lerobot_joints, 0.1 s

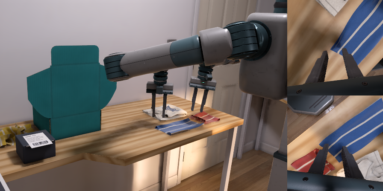R joints 72 26 -95 129 -116 90 -30, 426 -57 98, 9 3 -100, 73 68 9, 35. L joints 69 36 -88 115 -109 85 31, 515 135 75, 0 -4 -100, -73 -68 3, 38. Torso joints 804. Base. Camera -411 1080 547, 71 -64 -27, -66 -75 6
{"right_j1.pos": 72.4, "right_j2.pos": 26.4, "right_j3.pos": -94.8, "right_j4.pos": 129.4, "right_j5.pos": -115.6, "right_j6.pos": 89.7, "right_j7.pos": -29.5, "right_grip.pos": 28, "left_j1.pos": 69.4, "left_j2.pos": 36.5, "left_j3.pos": -88.2, "left_j4.pos": 114.5, "left_j5.pos": -109.2, "left_j6.pos": 84.9, "left_j7.pos": 31.1, "left_grip.pos": 30, "t1.pos": 803.9, "forward.pos": 0.0, "left.pos": 0.0, "turn_left.pos": 0.0}

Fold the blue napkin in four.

{"right_j1.pos": 73.4, "right_j2.pos": 23.1, "right_j3.pos": -97.2, "right_j4.pos": 131.1, "right_j5.pos": -117.0, "right_j6.pos": 90.4, "right_j7.pos": -35.8, "right_grip.pos": 28, "left_j1.pos": 68.0, "left_j2.pos": 36.3, "left_j3.pos": -87.0, "left_j4.pos": 114.3, "left_j5.pos": -110.1, "left_j6.pos": 85.8, "left_j7.pos": 42.3, "left_grip.pos": 30, "t1.pos": 803.9, "forward.pos": -0.2, "left.pos": 0.2, "turn_left.pos": 0.0}
